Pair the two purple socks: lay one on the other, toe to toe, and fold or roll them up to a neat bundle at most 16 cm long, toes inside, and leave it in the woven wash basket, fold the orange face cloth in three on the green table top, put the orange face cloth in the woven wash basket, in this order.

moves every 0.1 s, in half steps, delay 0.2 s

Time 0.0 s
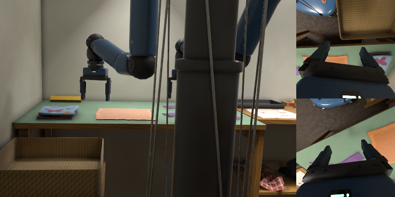C509 R541552612500600500401500512094e582502544 L448552581500600500401500512094e497511520

hold
B502499501
B506496503
B512491505
B518486508
B523482511
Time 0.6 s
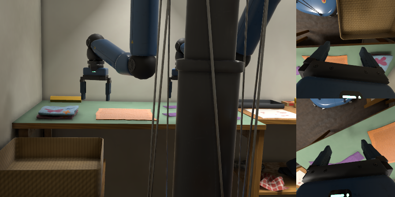C509 R541552613500600500401500512094e582502545 L449552582500600500401500512094e498511521

B528479513
B532476514
B534475515
B536473517
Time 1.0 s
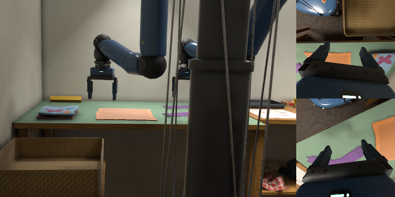C509 R548552624500600500400500508094e592502558 L457552590500600500400500508094e509511531

B537473517
B538472517
B537473517
B535474517
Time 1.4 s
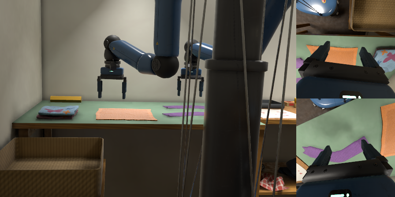C509 R554552637500600500400500503094e600502571 L465552598500600500400500503094e518511541

B532476515
B529479513
B525482511
B519486509
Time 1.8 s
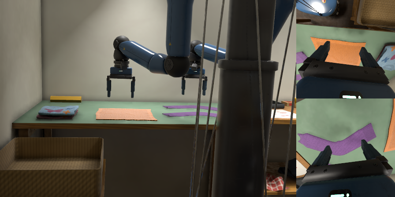C509 R561552652500600500400500498094e609502588 L473552609500600500400500498094e529511554

B513490506
B508494504
hold
hold
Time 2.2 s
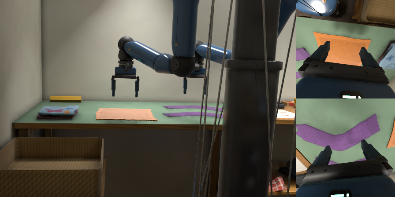C509 R563552659500600500400500496094e614502598 L477552614500600500400500496094e535511561

hold
hold
hold
hold
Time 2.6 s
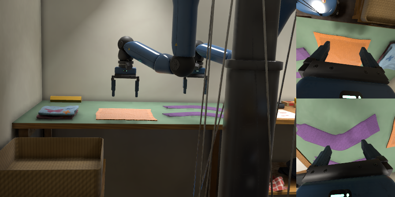C509 R563552659500600500400500496094e615502599 L476552613500600500400500496094e535511562

R514500511500516500500 L523500532500486500500
R529500521500534500491 L544500565500470500491
R536500529500544500500 L555500583500464500500
R541500532500548500482 L562500591501460498482
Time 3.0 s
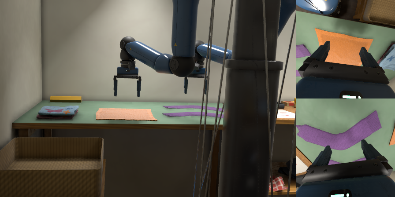C509 R565552661500600500400500504094e615502599 L480552618500600500401500488094e535511562

R544500535500550500500 L566500596501456498500
R542502534502552501491 L566500596501456498492
R541500532503552500500 L566500596503456500500
R542500534501550498491 L566500596503456500492
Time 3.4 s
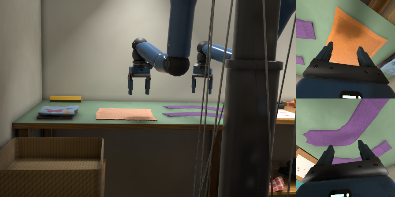C509 R575552669500600500411500545068e619502602 L495552641500600500411500455068e529511571

R542500534500550500500 L566500596501456498500
R542500534500550500492 L568500597501456498491
R542500534500550500500 L568500597501458498500
R542500534502550501491 L566500596501458498492
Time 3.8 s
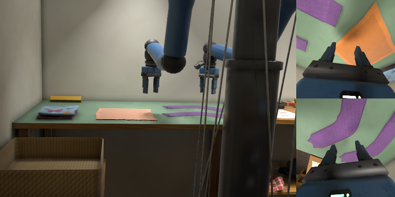C509 R584553675500600500431500573052e621502605 L508552659500600501428500431053e528510581

R541502532502550501500 L566500596501456498500
R539502531500550500500 L566500596501456498500
R539500531500552500500 L565500597503454500500
R539502531503556500500 L563504594503454500500
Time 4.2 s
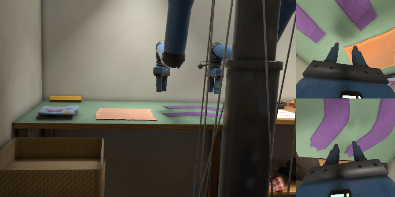C509 R593553683500600501464499593042e623501608 L523553681500600501454500411043e529505599

R544510535503556500500 L555510578501464498500
R545516536500550500500 L542512558501474498497
R531510523500530500500 L523508532501486498497
L507502510503496500497
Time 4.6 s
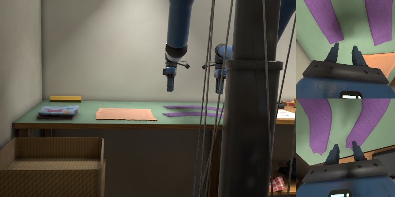C509 R603555692500600501510499600042e627498614 L536555700500600501484501401043e534492620

L498500499503500500497
hold
L498498499500500500500
L500500500
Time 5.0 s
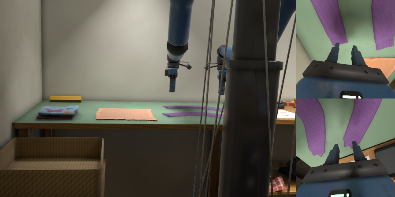C509 R605556692500600502514498599042e627498615 L537555702500600502486502401040e534492621

R502500501
hold
R500498500
hold
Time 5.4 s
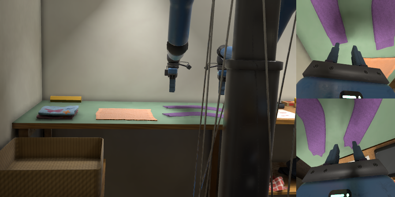C509 R605556692500600502514498599042e627498615 L537555702500600502486502401040e534492621

hold
R498498499
L498498499
hold
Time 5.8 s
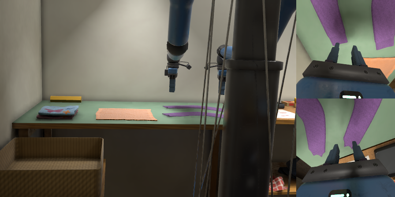C509 R605555692500600502514498599042e627498615 L537555702500600502486502401040e534492621

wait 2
R498504499 L500504500
R498516499e501518498 L500516500e499516502
R501532498e501536498 L500532500e500534500
R501546498e501544498 L500546500e500542500
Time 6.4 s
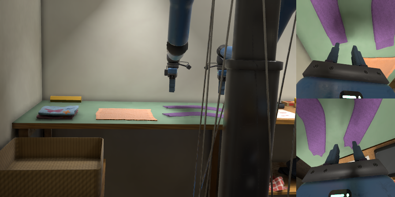C509 R604556692500600502514498599042e627498615 L537556702500600502486502401040e534492621

R499552502e500540500 L500552500e499540502
R500546500e500540500 L500546500e500540500
R500536500e500540500 L500538500e500540500
R500534500e500540500 L501534498e500540500
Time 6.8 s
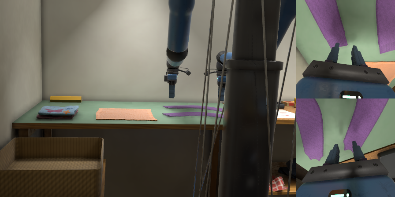C509 R604565692500600501514498599042e627506614 L537565702500600502486502401040e534500621

R500526500e500540500 L501526498e500540500
R500512500e500524500 Le500524500
hold
hold
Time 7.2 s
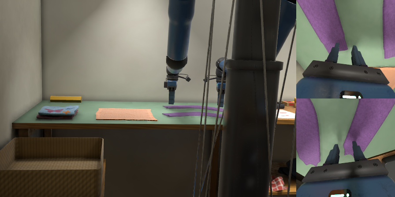C509 R604573692500600502513498599042e627515615 L537573702500600502486502401040e534509621

hold
hold
R502520497 L494522498
R504540495 L491540498
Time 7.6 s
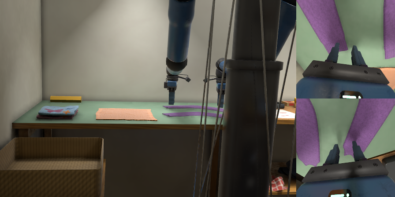C509 R604573692500600502513498599042e627516615 L537573702500600502486502401040e534510621

R504538495 L493536500
R501522498500500500485 L497522500500500500487
R502510504 L499510504
R503508510500500500472 L501508508500500500474
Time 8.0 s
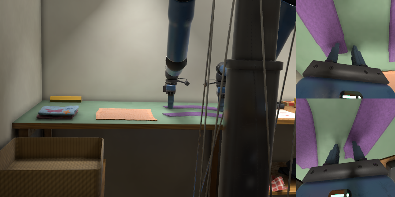C509 R605579692500600501513499599042e627516614 L535579701500600502486502401040e534509621

R502506514 L502508514
R501506516497502500466 L502508514497500500471
R502508514 L503508512
R504508511 L503508510
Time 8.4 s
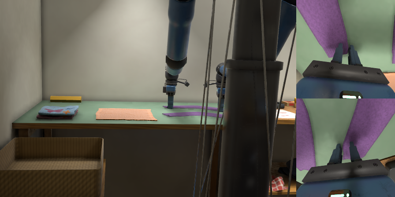C509 R605580693500600503513497599019e627515616 L536580704500600503486503401015e534507623

R502508507500500500500 L501508506
hold
L500508503
hold
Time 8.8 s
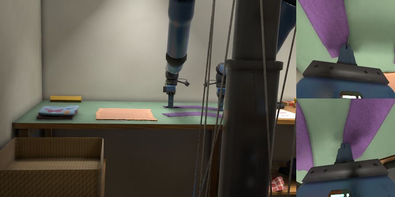C509 R605580696500600502514498599002e627513618 L536580706500600502486502401003e534504627

R502504501 L500504500
R501484498500498500500 L501484496
R501458496498496499500 L499458492500498500500
R500430493497494500500 L498430489500496500500
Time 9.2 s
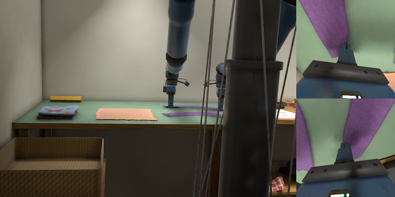C509 R605580696500600502514498599002e627514618 L536580706500600502486502401003e534504627

R498412489499494502500 L500414483498494499500
R499406487504494501500 L500408483497494500500
R501410486507494500500 L499410482500494500500
R500416483514494505500 L499412474508494499500
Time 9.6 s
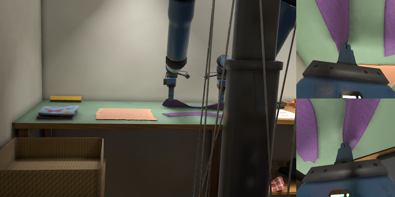C509 R605566695500600502510498599002e627515617 L536566704500600502489502401003e534508623

R499422477520494507500 L497420463517494500500
R499436462521494505500 L497438443523494499500
R498454452521496505500 L498454429526494499500
R500470450518496506500 L497470426521496498500
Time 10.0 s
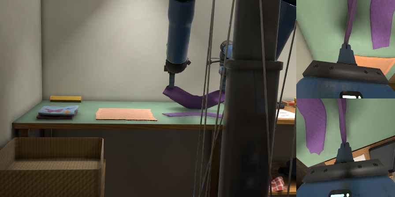C509 R605547691496599512506488599002e628518612 L536547698500600509493509401003e534513616

R499480457514496505500 L498480436516496499500
R499492477 L497492463
hold
R500502503 L500502503500500500500
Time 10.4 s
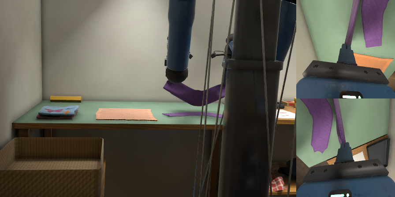C509 R605539680492596526503474597002e631523600 L535539683501597525497525403003e533522599

hold
hold
hold
hold
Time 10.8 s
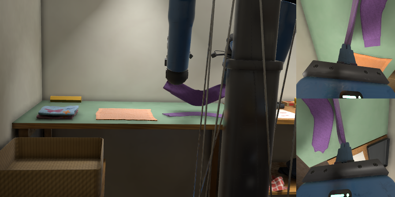C509 R605539680491596526503475597002e631524599 L535539682500597526498526403003e533523598

L501500498
R500502500
hold
hold
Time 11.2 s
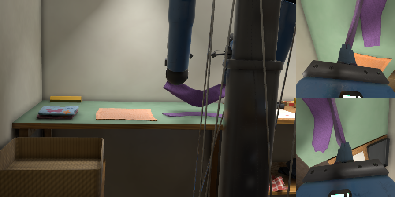C509 R605539680491596526503474597002e631524599 L535539681500597526498526403003e533523597

hold
hold
hold
hold
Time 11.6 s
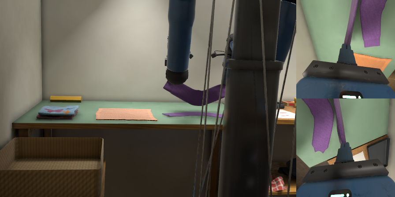C509 R605539680491596526503474597002e631524599 L535539681500597526498526403003e533523597

hold
hold
hold
hold
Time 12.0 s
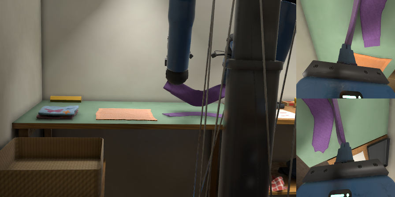C509 R605539680491596526503474597002e631524599 L535539681500597526498526403003e533523597

R500526490492500497500 L500526490493500500500
R499554477484500495500 L499554477484500501500
R500566460482500494500 L497566460482500501500
R499566444482500494500 L499566444483500500500
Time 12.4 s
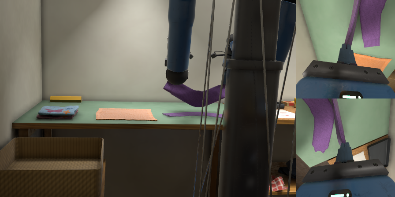C509 R605541679492597523503477597002e631524599 L535541681500597524498524403003e533523597

R499564434480500493500 L499564434483500500500
R497562433480500493500 L498562432482500501500
R497562433484500495500 L497564433483500500500
R499564434488500496500 L498564436486500499500
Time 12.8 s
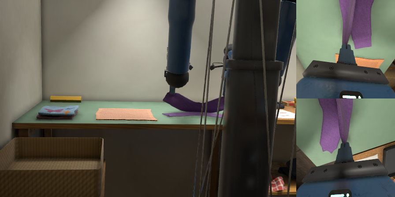C509 R605556668497600509503491600002e632526592 L535556670500599510497510401003e533526589

R499562437 L499562437
R498556442 L500556440497500500500
R499542454499500502500 L499542454
R499528467499500502522 L498528469500500500521
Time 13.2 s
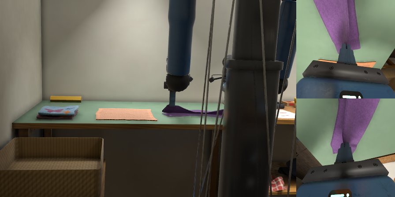C509 R605570654500600500503500600002e635528581 L534570655500600500497500400003e533528577

R499516484 L499514484
hold
hold
hold
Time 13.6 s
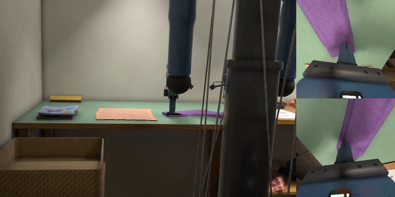C509 R604577646500600500503500600003e638529574 L534577648500600500497500400007e533529569

R501498498 L500500500
hold
hold
hold
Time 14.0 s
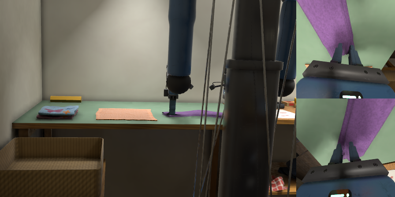C509 R604577646500600500503500600024e638529574 L534577648500600500497500400024e533529569

hold
hold
R499500502
L502500501
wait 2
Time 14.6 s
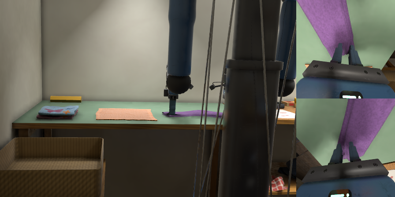C509 R604577646500600500503500600024e638529574 L534577648500600500497500400024e533529569

hold
R503476500500494500500 L494474498500504500500
R506454499500486500500 L488450496502510501500
R506460502500464500500 L481452496502524501500
R506476505500442500500 L472466497502540501500
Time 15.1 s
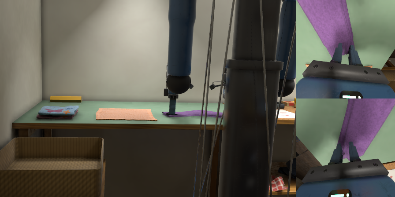C509 R605575646500600500501500600024e638529575 L534575648500600500496500400024e533529569

R508484509500434500500 L466472499503546502500
R509490512500436500504 L463476500503548502506
R507496510500450500500 L455482494502554504500
R506498505501464498509 L447486488500560503515
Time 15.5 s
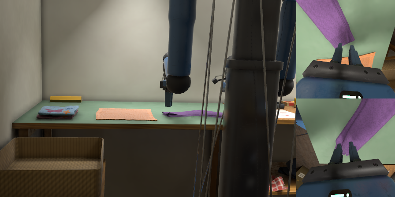C509 R606569647500600500464500593024e637529576 L528566648499600502470502405024e532529569

R505500504501472498500 L443492483499562504500
R505502504500474500505 L443494480501562506516
R504504505500474500500 L443496480501564506500
R504506505500474500505 L440496480501566506508
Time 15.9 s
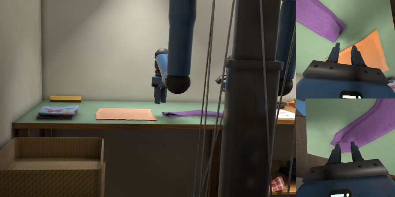C509 R608568649500600500437500577033e637529577 L517563645498600504432502426039e532529568

R506506505500472500500 L437494481501568506500
R506504505500472500500 L439494482501566506500
R505504504500476500500 L445496484501560506500
R502504504500480500500 L453496486501552506500
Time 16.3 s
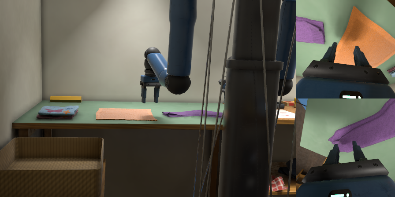C509 R609570650500600500422500563043e637529577 L503562641497600506405499468054e532529566

R502502501500488500500 L473496490499530504500
hold
L500500500
hold
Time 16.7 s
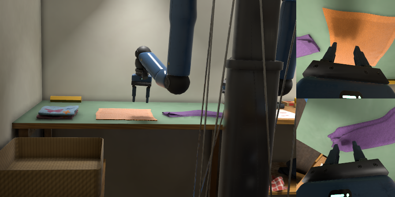C509 R609570651500600500414500550043e637529578 L493562638496600508400496503054e531529567

R500506500
R501530496500498500500
R503550492500496500500
R502544494
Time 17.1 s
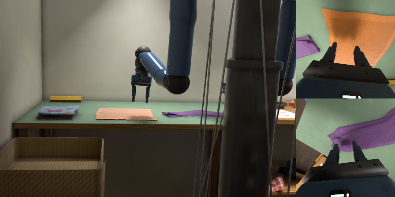C509 R609571651500600500414500550043e637529578 L493562638496600507400496504054e531529567

R500528500500500500486
R495514504
R489508504500500500490 L500500500500502500500
R487508508500500500490
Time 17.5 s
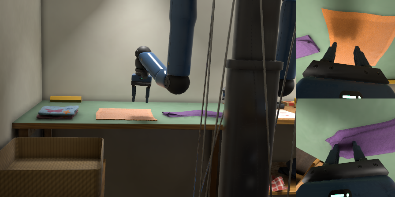C509 R610579650500600500413500549043e638529576 L494562638496600507400496504054e531529567

R487508508500500500490 L500500503500500500500
R487508508500500500490 L500500503
R487508508500500500490
R492508504498500499490
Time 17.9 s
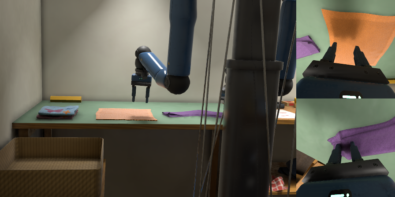C509 R607579651500600500413500549033e637529577 L494562638496600507400496504054e531529567

R497508500498500499490
R498508499500500500490
R501508498500500500490
R501508498499500502490
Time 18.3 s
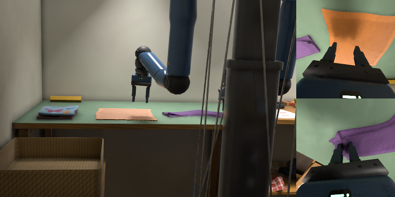C509 R605579652500600500413500549022e636529579 L494562638496600508400496504054e531529567

R500508500497500500490
R500508500498500499500
R501508498500500500493
R501508498500500500493
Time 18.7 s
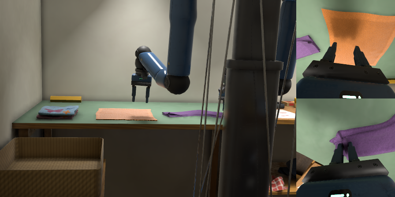C509 R605579652499600500413499548013e636529579 L494562638496600508400496504054e531529567

R501508498498500499493
hold
hold
hold
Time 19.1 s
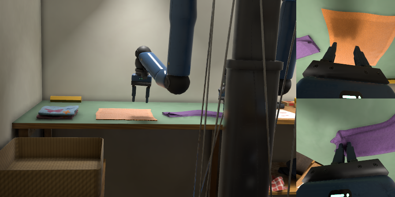C509 R605579652500600500412499548013e636529579 L494562638496600508400496504054e531529567

R493480500500492497500
R483452500501482496500
R469432505505476496500
R459426502508474496500
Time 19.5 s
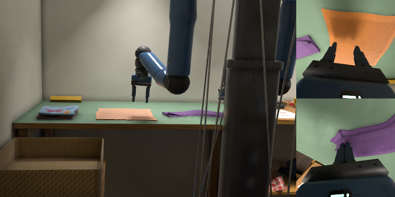C509 R605577652500600500411500546006e636529580 L494562638496600508400496504054e531529567

R447432501513474499500
R438442504513474502500
R432454505512474501500
R426464505510474500490
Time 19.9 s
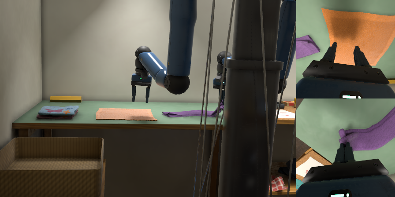C509 R596563653502600507404500529006e633528583 L494562638496600507400496504054e531529567

R422476505508474499500
R418484504505474496500
R418492504500474493500
R419500505496476489500
